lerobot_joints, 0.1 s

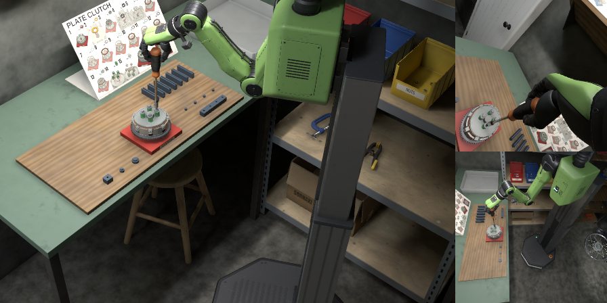R joints 14 9 130 -99 -7, 499 -221 1178, 13 -23 -96, 99 8 11, 23, tips 14 26 124, 24 64 126, 6 64 125, -10 43 56. Torso joints 928. Base. Camera -8 1325 2317, 12 -72 -69, -98 -20 4
{"j1.pos": 13.6, "j2.pos": 9.1, "j3.pos": 129.5, "j4.pos": -98.7, "j5.pos": -7.2, "grip.pos": 24, "thumb_x.pos": 14.2, "thumb_y.pos": 26.3, "thumb_z.pos": 124.5, "index_x.pos": 24.2, "index_y.pos": 64.2, "index_z.pos": 125.6, "middle_x.pos": 6.3, "middle_y.pos": 63.5, "middle_z.pos": 124.9, "ring_x.pos": -10.2, "ring_y.pos": 43.0, "ring_z.pos": 56.1, "t1.pos": 927.6, "forward.pos": 0.0, "left.pos": 0.0, "turn_left.pos": 0.0}

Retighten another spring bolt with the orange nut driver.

{"j1.pos": 12.8, "j2.pos": 9.0, "j3.pos": 130.6, "j4.pos": -98.6, "j5.pos": -6.0, "grip.pos": 8, "thumb_x.pos": 17.4, "thumb_y.pos": 47.4, "thumb_z.pos": 118.4, "index_x.pos": 22.2, "index_y.pos": 52.2, "index_z.pos": 121.7, "middle_x.pos": 5.9, "middle_y.pos": 55.1, "middle_z.pos": 121.5, "ring_x.pos": -10.2, "ring_y.pos": 43.0, "ring_z.pos": 56.1, "t1.pos": 927.6, "forward.pos": 0.0, "left.pos": 0.0, "turn_left.pos": 0.0}
